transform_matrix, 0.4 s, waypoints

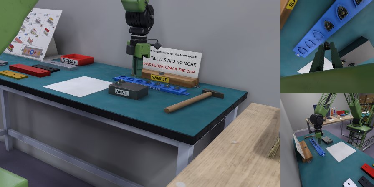R 904 68 40, -1 0 -100, -53 -85 0, 19. Camera -125 -510 338, 84 46 -30, 49 -87 5
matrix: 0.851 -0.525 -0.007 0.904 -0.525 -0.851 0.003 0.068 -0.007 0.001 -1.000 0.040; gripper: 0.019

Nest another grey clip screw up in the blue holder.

matrix: 0.989 -0.145 -0.003 0.936 -0.145 -0.989 0.000 0.072 -0.003 0.001 -1.000 0.024; gripper: 0.017
